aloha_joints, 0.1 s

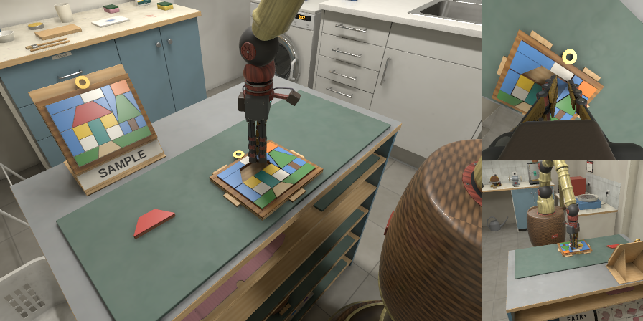R joints -1 16 40 94 0 29 -23, 545 6 53, 0 0 -100, 40 -91 0, 23. Torso joints 254. Camera 205 543 545, 46 -62 -63, -82 -57 -4
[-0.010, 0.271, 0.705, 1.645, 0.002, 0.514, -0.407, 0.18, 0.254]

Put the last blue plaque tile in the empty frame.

[-0.009, 0.274, 0.708, 1.646, 0.002, 0.505, -0.408, 0.15, 0.254]
